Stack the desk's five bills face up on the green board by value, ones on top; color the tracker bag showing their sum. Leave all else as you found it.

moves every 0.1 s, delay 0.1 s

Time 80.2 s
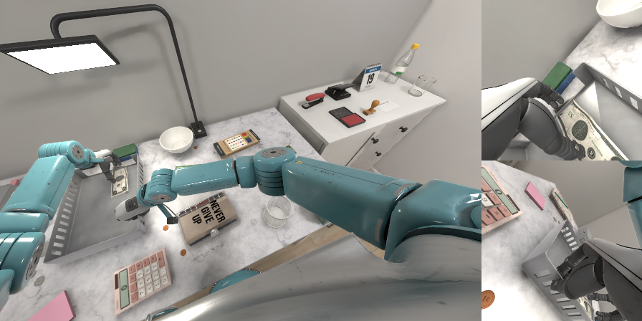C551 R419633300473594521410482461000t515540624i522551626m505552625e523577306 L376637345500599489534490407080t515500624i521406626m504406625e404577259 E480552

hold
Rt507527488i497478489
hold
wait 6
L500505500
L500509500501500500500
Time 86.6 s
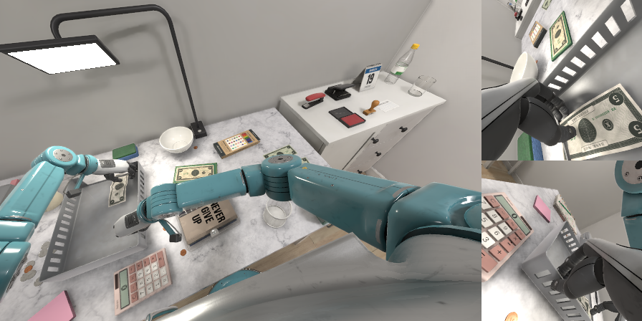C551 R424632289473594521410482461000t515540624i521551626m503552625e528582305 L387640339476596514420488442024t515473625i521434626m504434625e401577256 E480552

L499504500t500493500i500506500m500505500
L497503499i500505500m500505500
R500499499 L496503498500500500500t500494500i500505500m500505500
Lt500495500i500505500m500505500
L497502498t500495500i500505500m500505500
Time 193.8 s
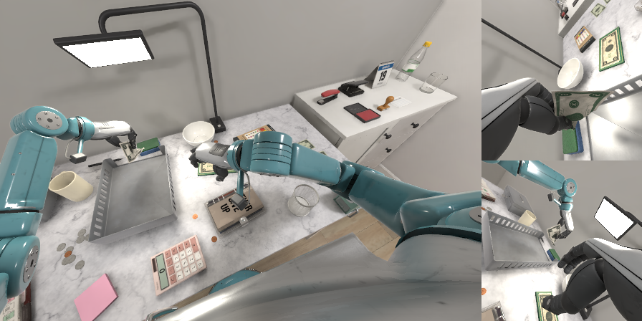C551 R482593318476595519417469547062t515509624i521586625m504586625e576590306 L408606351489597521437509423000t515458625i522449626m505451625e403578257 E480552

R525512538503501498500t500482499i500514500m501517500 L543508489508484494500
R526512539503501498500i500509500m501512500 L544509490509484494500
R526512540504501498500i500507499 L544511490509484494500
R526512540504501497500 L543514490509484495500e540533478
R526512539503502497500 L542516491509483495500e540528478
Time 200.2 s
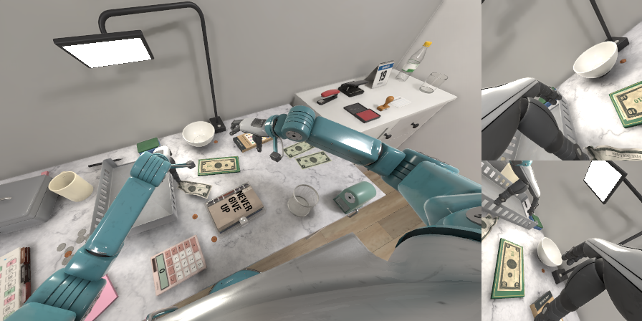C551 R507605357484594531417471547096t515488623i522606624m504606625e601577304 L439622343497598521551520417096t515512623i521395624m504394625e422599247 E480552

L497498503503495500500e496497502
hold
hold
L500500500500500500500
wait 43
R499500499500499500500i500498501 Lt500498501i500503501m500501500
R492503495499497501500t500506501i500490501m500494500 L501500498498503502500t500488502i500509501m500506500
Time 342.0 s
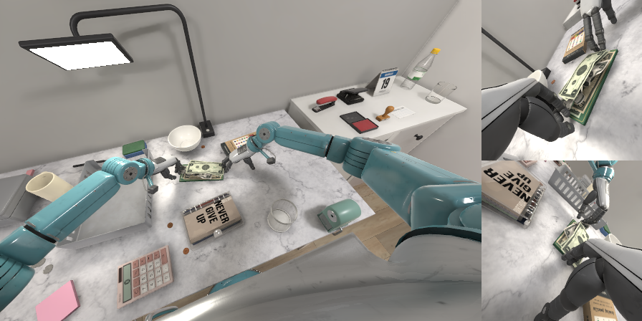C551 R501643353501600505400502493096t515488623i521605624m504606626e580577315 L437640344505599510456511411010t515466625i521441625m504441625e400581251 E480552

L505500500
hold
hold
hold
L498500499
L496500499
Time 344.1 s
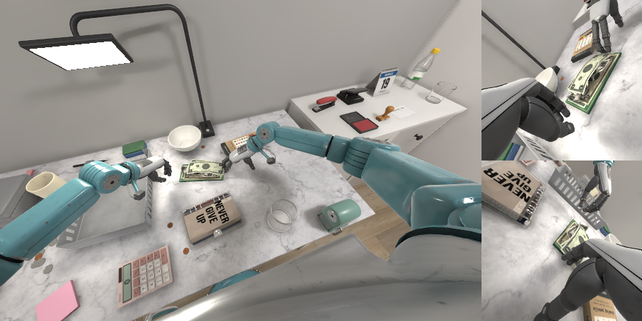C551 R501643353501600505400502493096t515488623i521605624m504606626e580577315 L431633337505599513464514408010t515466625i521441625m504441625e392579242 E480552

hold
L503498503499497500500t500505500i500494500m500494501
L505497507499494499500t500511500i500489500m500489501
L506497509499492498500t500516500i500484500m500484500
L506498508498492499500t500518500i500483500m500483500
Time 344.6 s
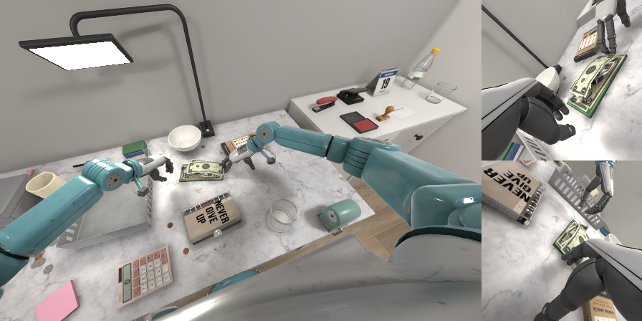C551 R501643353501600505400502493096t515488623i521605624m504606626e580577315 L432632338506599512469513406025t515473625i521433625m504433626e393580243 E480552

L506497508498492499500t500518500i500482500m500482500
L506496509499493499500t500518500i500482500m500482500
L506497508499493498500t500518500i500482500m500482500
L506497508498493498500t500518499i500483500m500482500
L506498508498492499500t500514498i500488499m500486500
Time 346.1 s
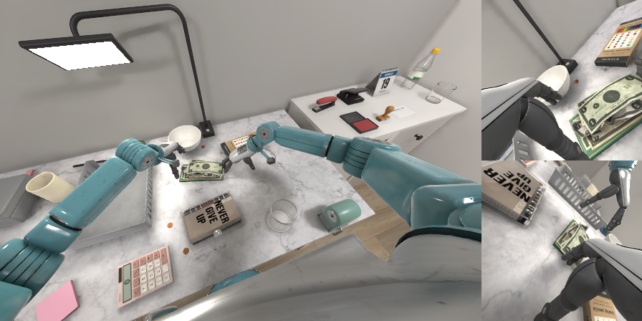C551 R501643353501600505400502493096t515488623i521605624m504606626e580577315 L443629350510599506504506400096t515512623i521395624m504394626e408584256 E480552

L507500503499498500500
L508501503
L508501503
L507501502
L508501501
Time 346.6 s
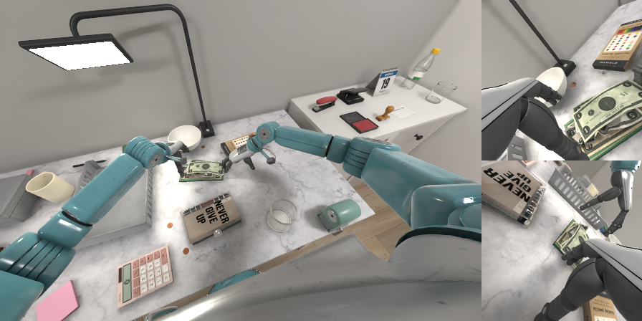C551 R501643353501600505400502493096t515488623i521605624m504606626e580577315 L447629351510599505507504400096t515512623i521395624m504394626e411584259 E480552

L508502501499500499500
L508502501
L508501502
L508501502e503498505
L507502502499500500500
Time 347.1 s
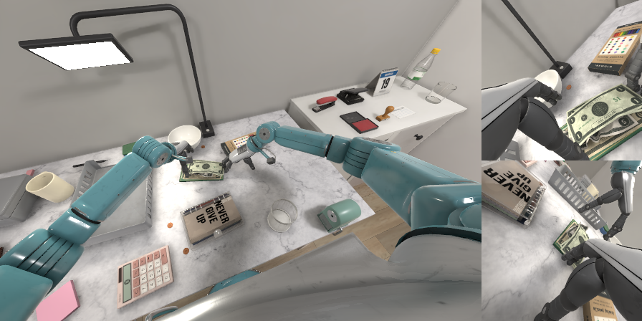C551 R501643353501600505400502493096t515488623i521605624m504606626e580577315 L451630352511599504507503400096t515512623i521395624m504394626e414585260 E480552

L507503501
L507504501
L507505501499500500500
L505507501
L503509501499500500500
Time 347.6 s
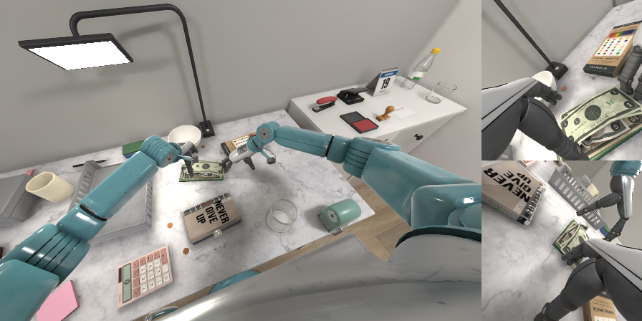C551 R501643353501600505400502493096t515488623i521605624m504606626e580577315 L455631353511599502507502400096t515512623i521395624m504394626e416584263 E480552

L502510500499500500500
L501509500499500500500
L500509500499500500500
L500509500498500500500
L500510500
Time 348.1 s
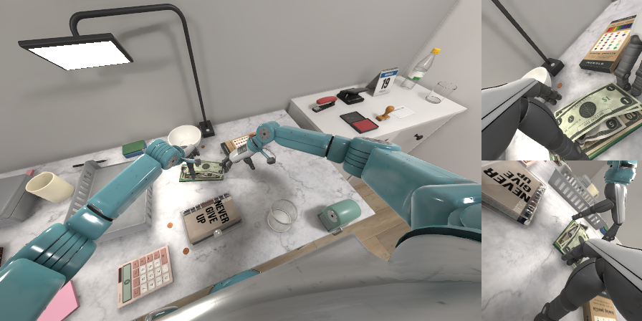C551 R501643353501600505400502493096t515488623i521605624m504606626e580577315 L455637353511599500507499400096t515512623i521395624m504394626e419585263 E480552

L501509501499500500500
L501509500499500500500
L501508500499500500500
L500506500
hold
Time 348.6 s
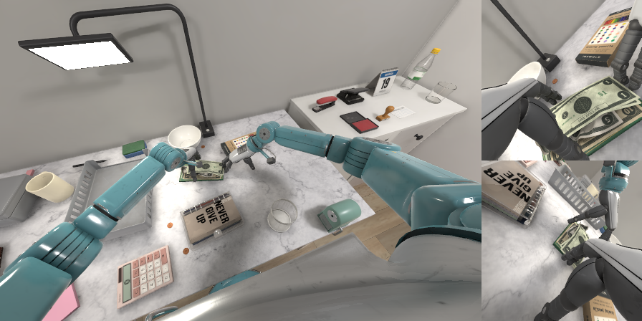C551 R501643353501600505400502493096t515488623i521605624m504606626e580577315 L456641353511599498507497400096t515512623i521395624m504394626e421586264 E480552

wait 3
Lt500498501i500503501m500503500
L500500498t500492501i500508501m500508499
L500499497t500488501i500512501m500511500
L500499497t500487501i500509500m500511500
L500500498i500505498m500505500
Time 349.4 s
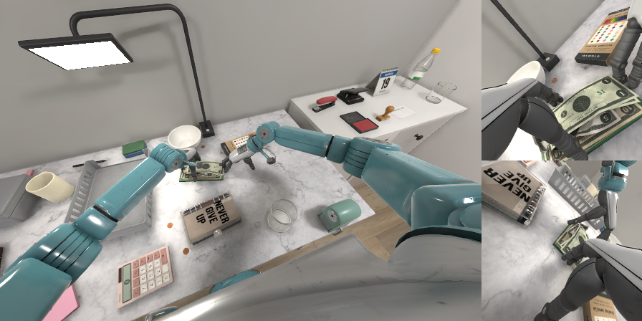C551 R501643353501600505400502493096t515488623i521605624m504606626e580577315 L456641352511599498507497400089t515506624i521403627m504401625e421586263 E480552

L500500498i500500499m500505500
L500500497t500503499i500499500m500501500
L500500497501500500500t500505499i500502500m500504500
L501500497t500500499i500502500m500502500
L501499497501500500500t500501500i500499500m501500500
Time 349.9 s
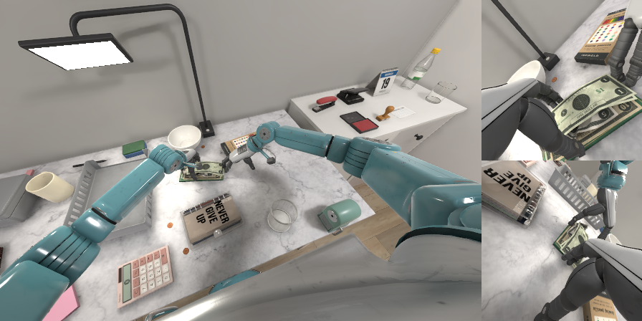C551 R501643353501600505400502493096t515488623i521605624m504606626e580577315 L456641351510599499507498400076t515499625i521408626m504409625e420587262 E480552

L500499497501500500500t500499500i500499500m500501500
Lt500499500m500501500
L500500499501500500500t500498500i500502500
Li500501500
hold
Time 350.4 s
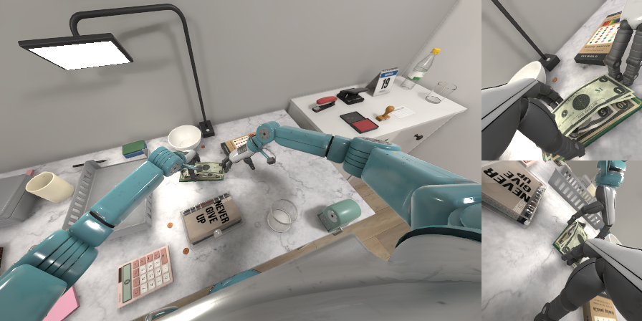C551 R501643353501600505400502493096t515488623i521605624m504606626e580577315 L456641350510599501507500400074t515498625i521409625m504410625e419588260 E480552

hold
Lt500501500i500499500m500498500
Lt500506500i500493500m500493500
Lt500512499i500487499m500486500
Lt500513499i500487499m500486500
hold
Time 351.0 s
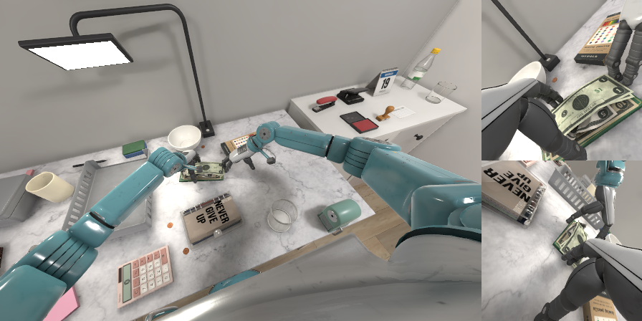C551 R501643353501600505400502493096t515488623i521605624m504606626e580577315 L456641350510599501507500400092t515506624i521399625m504400626e419588260 E480552

hold
hold
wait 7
L499496500
L499489500
L500483500
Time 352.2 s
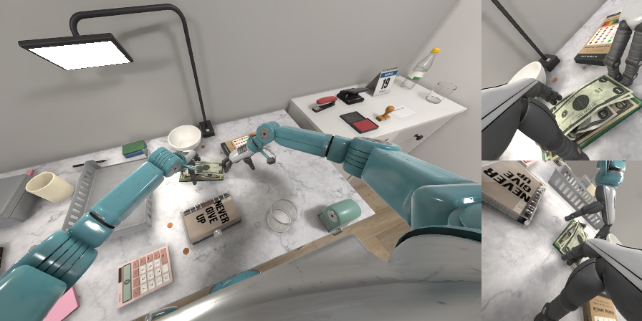C551 R501643353501600505400502493096t515488623i521605624m504606626e580577315 L456640350510599501507500400096t515512623i521396625m504394626e419588260 E480552

L500481500
R501500500 L498481499
R503500500 L495482497502501501500
R504499500 L489484493505503503500
R505499500 L481486487508506505500e473498481
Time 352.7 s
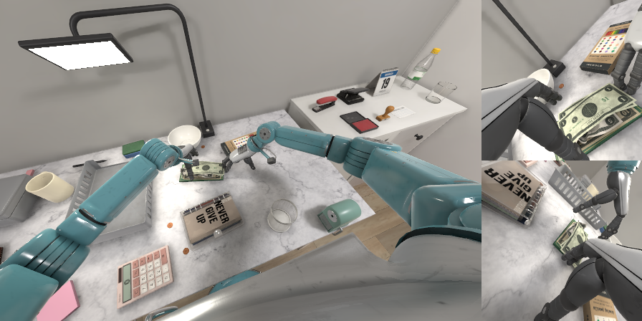C551 R502643353501600505400502493096t515488623i521605624m504606626e581577315 L455630349509600503506502400096t515512623i521396625m504394626e413586259 E480552

R505498500 L474489483511507506500e467498473
R504495500 L471490481512508506500
R504490499 L471490480513508506500
R505483499 L470489480513508507500
R506480499 L473490483511507506500
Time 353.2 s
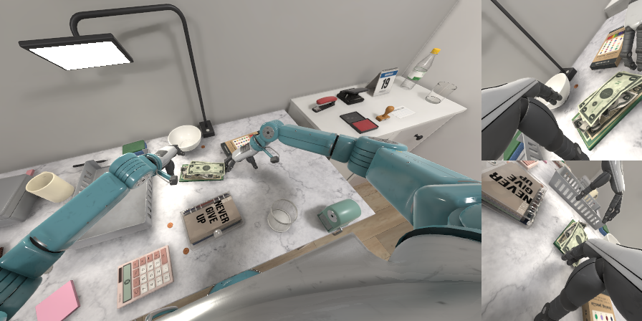C551 R504640353501600505400502493096t515488623i521605624m504606626e584576315 L442624341501598521493521402096t515512623i521396625m504394626e400585246 E480552

R506480499 L479492487509505505500
R504486498 L487496491506503503500
R502493499 L494499496
R500498500
hold
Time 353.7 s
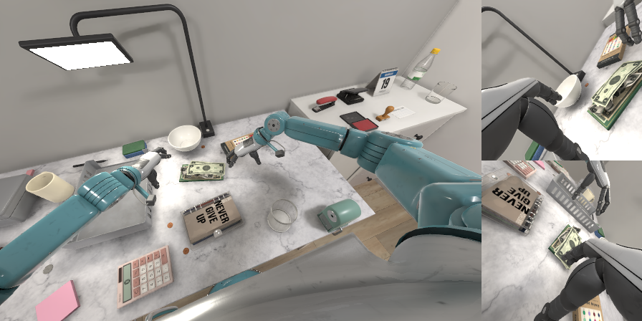C551 R506632353501600505400502493096t515488623i521605624m504606626e588572315 L432621336496594535483534407096t515512623i521396625m504394626e392583234 E480552

hold
L499502501498502499500t500490502i500505501m500505500
L499503502497503497500t500484502i500511501m500511500
L499504503496504496500t500485501i500510500m500511500
L499504503496504496500t500490500i500506499m500511500
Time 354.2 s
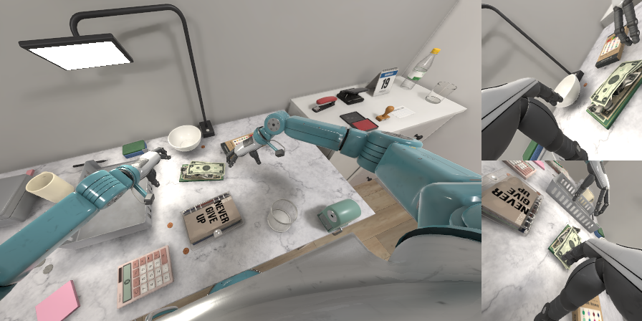C551 R506632353501600505400502493096t515488623i521605624m504606626e588572315 L432621336498594533482532407088t515504625i521402627m504399626e391582235 E480552

L499504503496504496500t500491500i500507499m500512500
L499504503496504496500t500489500i500510500m500512500
L499504503496504496500t500490500i500510500m500512500
L500504503497503496500t500491500i500511500m500512500
L499504503497503496500t500491500i500511500m500512500
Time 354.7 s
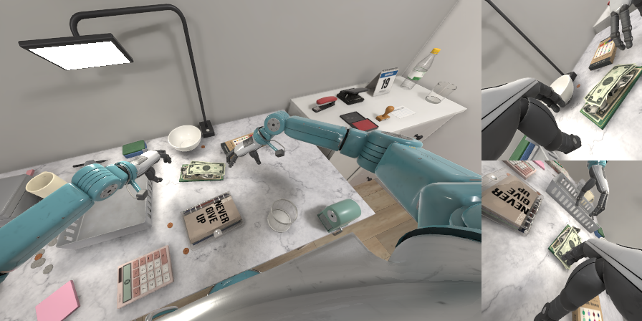C551 R506632353501600505400502493096t515488623i521605624m504606626e588572315 L432624337507596525477526406054t515487625i521417626m504418626e389578238 E480552

L499504503496504496500t500491500i500512500m500513500
L499504503496504496500t500490500i500513500m500513500
L500504503496504496500t500489500i500512500m500506500
L500503503497503497500t500495499i500507499m500506499
L499504502497503497500t500495499i500504499
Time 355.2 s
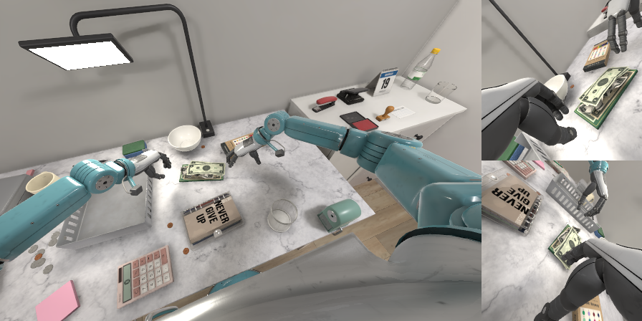C551 R506632353501600505400502493096t515488623i521605624m504606626e588572315 L432626339516597517472522407020t515471625i521437626m504436626e389574243 E480552

L499504502497503496500t500499499i500502499m500502499e500493508
L499504503496503496500
L499504503497503497500t500498500i500501500m500501500
L500504502497503498500t500500501i500499500m500500501
L500505502498502498500t500501500
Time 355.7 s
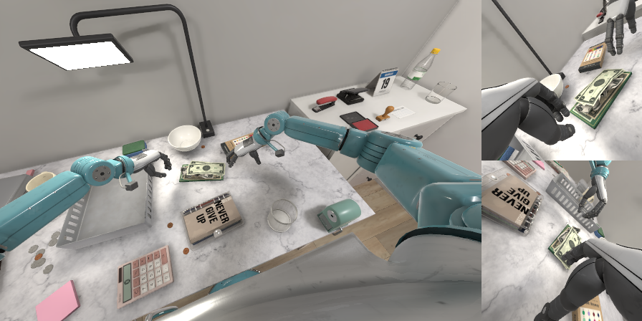C551 R506632353501600505400502493096t515488623i521605624m504606626e588572315 L432628340523597511468518407015t515469624i521440625m504439625e389572246 E480552

L500506503498502498500t500499500i500500501m500501500
L500507502498502498500i500500501m500501500
L501507502t500498500
L501508502
L502508501
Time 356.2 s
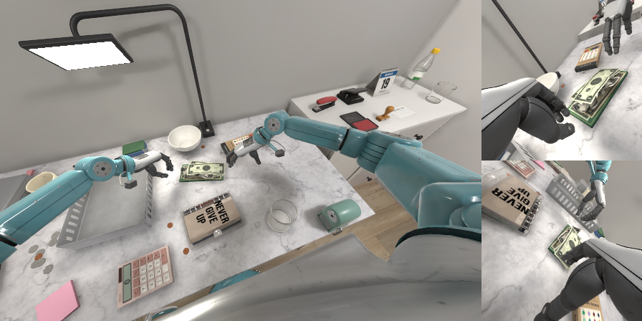C551 R506632353501600505400502493096t515488623i521605624m504606626e588572315 L432631341526596507466516408013t515467624i521439626m504440625e392573248 E480552

L502508501
L501508501
L501508502
L501508502
L502508501
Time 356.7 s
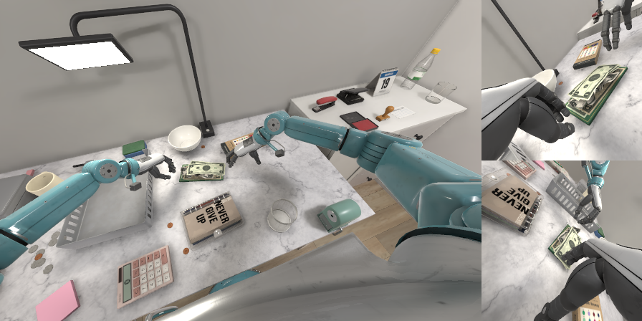C551 R506632353501600505400502493096t515488623i521605624m504606626e588572315 L433635342526596507466516408013t515467624i521439626m504440625e394576249 E480552

L502507501
L502506502
L503505502
L505504502
L507502502
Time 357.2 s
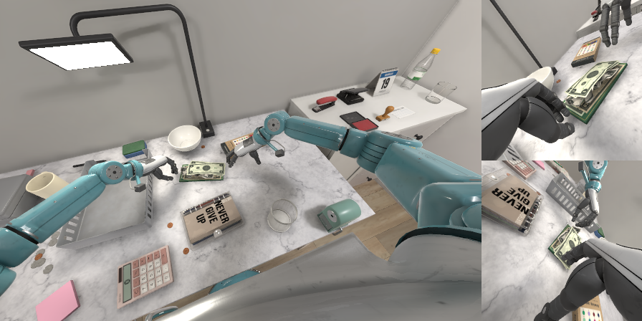C551 R506632353501600505400502493096t515488623i521605624m504606626e588572315 L434639342526596507466516408013t515467624i521439626m504440625e396577250 E480552

L507500502
L507499501
L507500501
L507500502
L506500502
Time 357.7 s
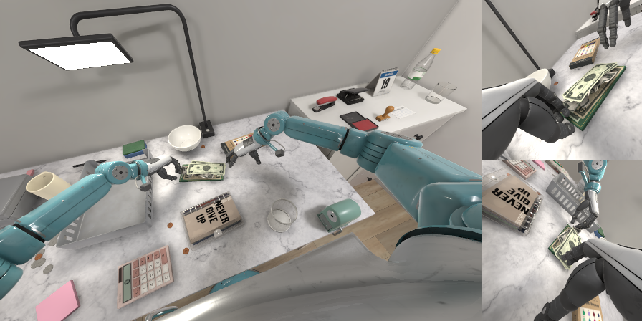C551 R506632353501600505400502493096t515488623i521605624m504606626e588572315 L438639343526596507466516408013t515467624i521439626m504440625e397578252 E480552

L506500502
L504500501
hold
hold
hold
R495506501
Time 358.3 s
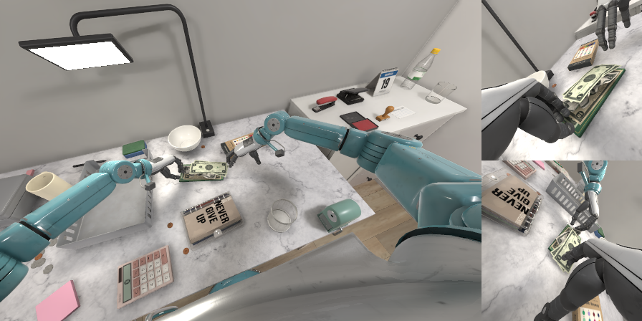C551 R506632353501600505400502493096t515488623i521605624m504606626e588572315 L440639344526596507466516408013t515467624i521439626m504440625e398578253 E480552

R491512503
R489515503
R490514503
R494513502
R497511501
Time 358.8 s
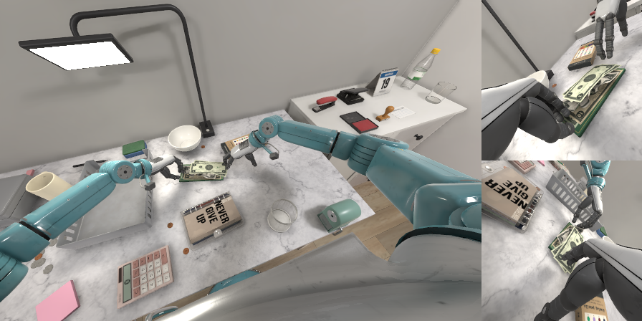C551 R502638354501600505400502493096t515488623i521605624m504606626e582575316 L440639344526596507466516408013t515467624i521439626m504440625e398578253 E480552

R499509500
R499507500
R500505500
R500503500
R500502500
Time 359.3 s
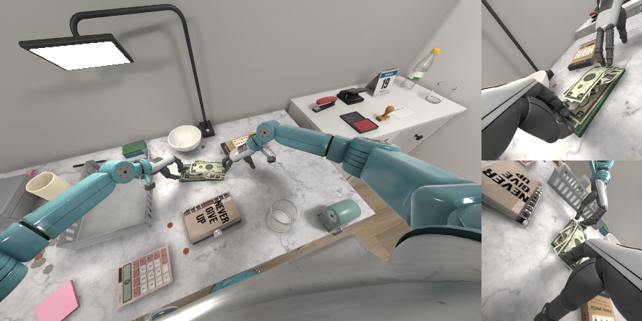C551 R501642354501600505400502493096t515488623i521605624m504606626e580577315 L440639344526596507466516408013t515467624i521439626m504440625e398578253 E480552

R500502500
R500502500
R500502500
hold
hold
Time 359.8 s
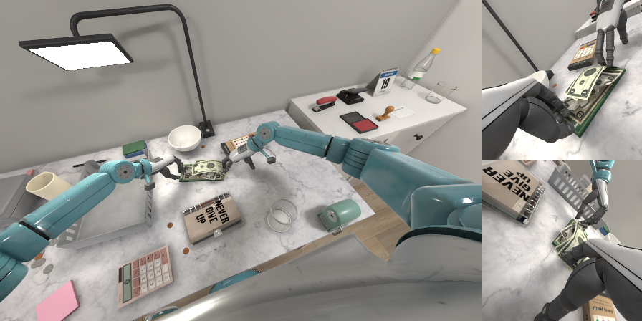C551 R501643354501600505400501493096t515488623i521605624m504606625e580578315 L440639344526596507466516408013t515467624i521439626m504440625e398578253 E480552

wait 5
L501500501
L503500502
L504500503
L503500503
L503500503
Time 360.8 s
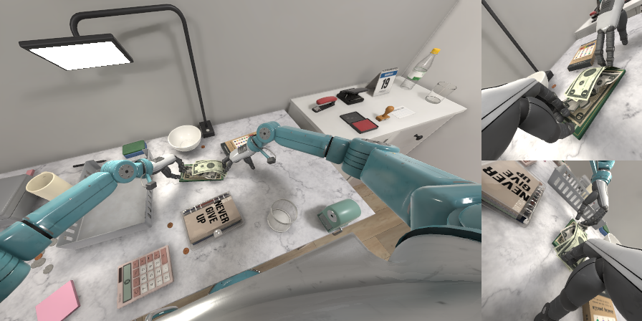C551 R501643354501600505400501493096t515488623i521605624m504606625e580578315 L441639345526596507466516408013t515467624i521439626m504440625e399578253 E480552

L504500503
Rm500501500 L504500504
L503500503
L501500502
hold
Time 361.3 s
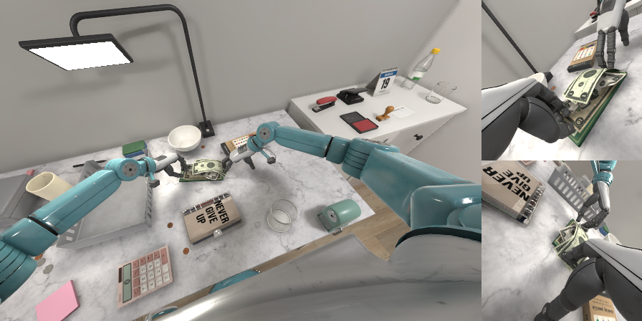C551 R501643354501600505400501493096t515488623i521605624m504606625e580578315 L443639346526596507466516408013t515467624i521439626m504440625e401578255 E480552

hold
hold
hold
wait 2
L497500497
L493499494t500499500i500502500m500501500
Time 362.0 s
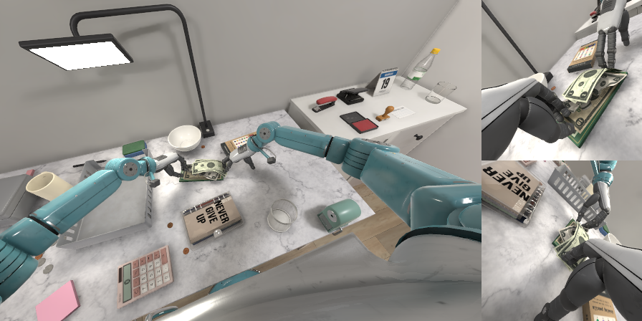C551 R501643354501600505400501493096t515488623i521605624m504606625e580578315 L443639347526596507466516408013t515467624i521439626m504440625e401578255 E480552

L492499492500499500500e490496493
L495500491501498501500
L502500486503495505500
L510500479504492507500
L515499476506490508500
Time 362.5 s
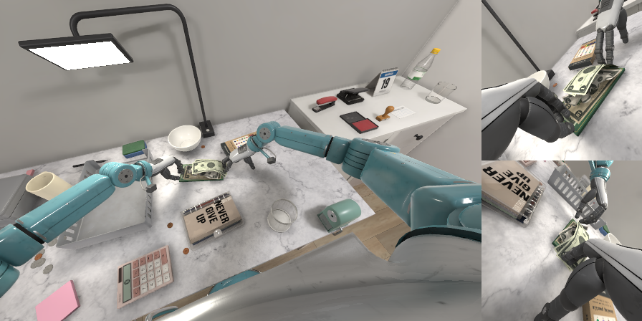C551 R501643354501600505400501493096t515488623i521605624m504607625e580578315 L441639342523597510468517407010t515466624i521441626m504441625e396577250 E480552

L516499477507488509500
L517499481506488508500
L520500486504489507500
Rm499500500 L521501493502491504500e519518498
L522502498500493502500
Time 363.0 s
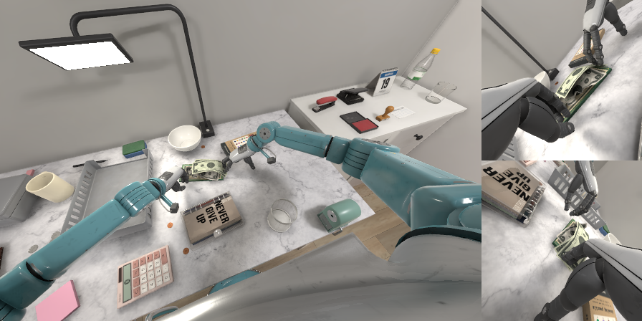C551 R501643354501600505400501493096t515488623i521605624m504607625e580578315 L449639331506597522484523404010t515466624i521441626m504441625e400590238 E480552

L523503500499494501500
L524504500499495501500
Rm501500500 L523504500499495501500
L523503501499495500500
L521503501499495500500
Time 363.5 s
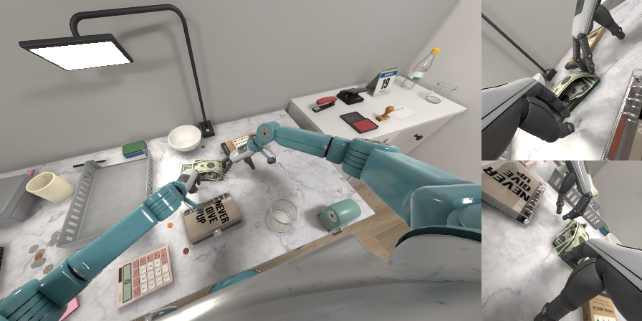C551 R501643354501600505400501493096t515488623i521605624m504607625e580578315 L461640331501598522495522403010t515466624i521441626m504441625e411596241 E480552

L517503501499496500500
L511502500
L504500500500499500500
Rm500499500
L500500500
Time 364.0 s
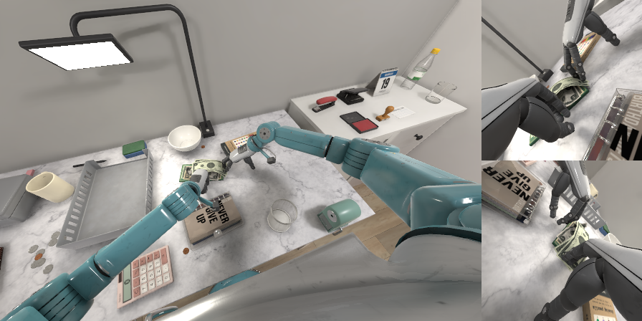C551 R501643354501600505400501493096t515488623i521605624m504607625e580578315 L468641331500598521501521402010t515466624i521441626m504441625e418600243 E480552

hold
hold
Rm500500501
hold
hold
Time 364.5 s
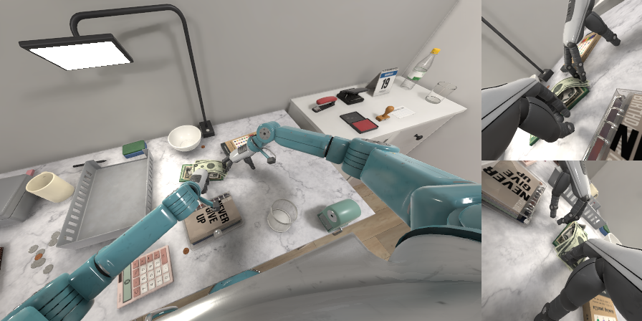C551 R501643354501600505400501493096t515488623i521605624m504606625e580578315 L469641331500598521501521402010t515466624i521441626m504441625e418600243 E480552

hold
hold
hold
hold
Rm500501500
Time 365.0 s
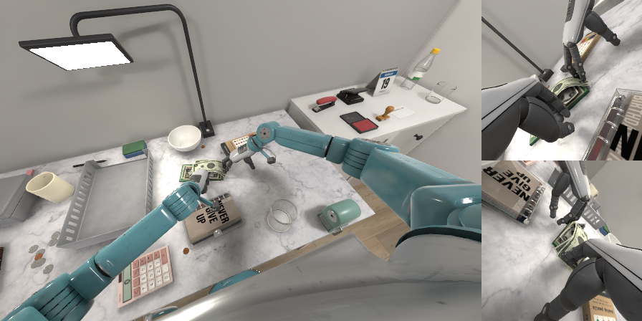C551 R501643354501600505400501493096t515488623i521605624m504606626e580578315 L468641331500598521501521402010t515466624i521441626m504441625e418600243 E480552

hold
hold
hold
hold
R501499500 L499492497
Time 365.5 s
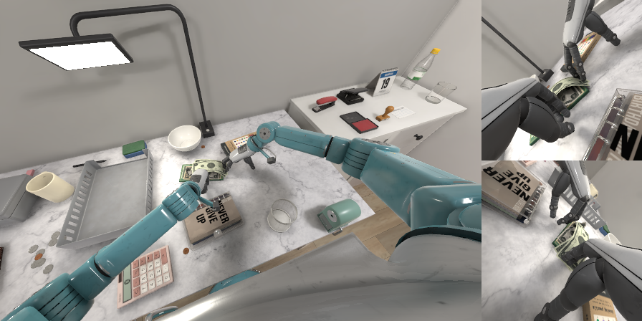C551 R501643354501600505400501493096t515488623i521605624m504606626e580578315 L468641331500598521501521402010t515466624i521441626m504441625e418600243 E480552

R502497500500501498500 L498482493501500500500e491496500
R503495501 L496475490502500500500
R503494501500500499500 L494473488502500500500
R504494501 L492472487503500500500
R506495500 L491473488503500500500
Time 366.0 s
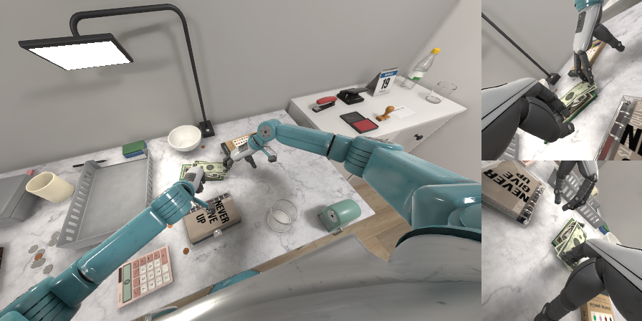C551 R503641354502600505400503494096t515488623i521605624m504607626e581576315 L466630326500597524501523403010t515466624i521441626m504441625e414598242 E480552

R508498500 L493477489503500500500
R509503500 L495481492502500500500
R506508501 L496490495
R503509501
R500506500 L500500500
